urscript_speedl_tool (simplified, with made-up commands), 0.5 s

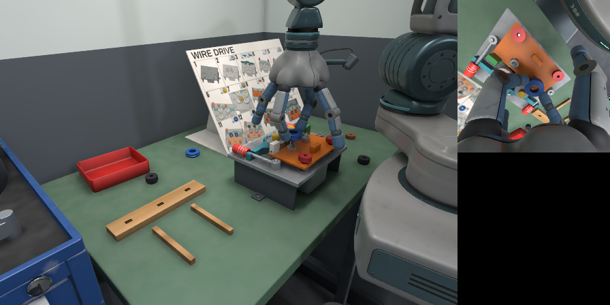R 131 226 546, 0 100 0, -69 0 -72, 35, tips 0 -26 157, 98 0 155, 0 28 157, -97 0 156. Base. Camera 364, -1 45 89, 100 1 0

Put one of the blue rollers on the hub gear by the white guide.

speedl(in_tool([0.000, 0.000, 0.021, 0.00, 0.00, 0.00]), a=5)
rq_move(222)
set_thumb([0.000, 0.000, 0.000])
set_index([0.000, 0.000, 0.000])
set_middle([0.000, 0.000, 0.000])
set_ring([0.000, 0.000, 0.000])
set_base([0.000, 0.000, 0.000])
